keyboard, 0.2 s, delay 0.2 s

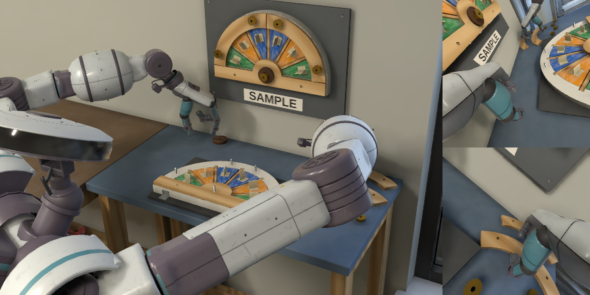R 287 901 1422, 1 100 4, 35 -4 94, 29, tips 24 23 133, 24 93 135, 9 54 93. L -100 826 1637, 2 100 1, -100 2 -1, 29, tips 21 -24 153, 22 -91 154, 9 -55 92. Camera 1755, -2 48 88, 100 5 0

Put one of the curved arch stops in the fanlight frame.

R> f5
